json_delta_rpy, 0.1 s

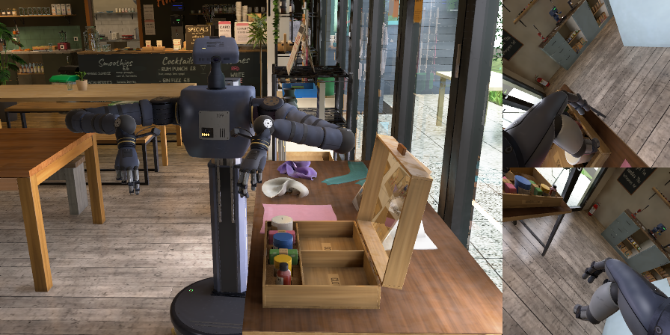R 499 -197 183, 0 0 -100, 94 35 0, 51, tips 14 14 124, 24 79 125, 6 80 125, -10 40 66, -21 39 60. L 486 192 183, -1 0 -100, -97 26 1, 55, tips 15 -11 124, 24 -82 125, 7 -82 125, -10 -40 66, -21 -39 60. Base. Camera 2014 432 743, -94 -14 -30, -14 99 -2

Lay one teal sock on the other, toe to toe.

{"base": {"forward": -27.5, "left": 0.0, "turn_left": 0.0}}
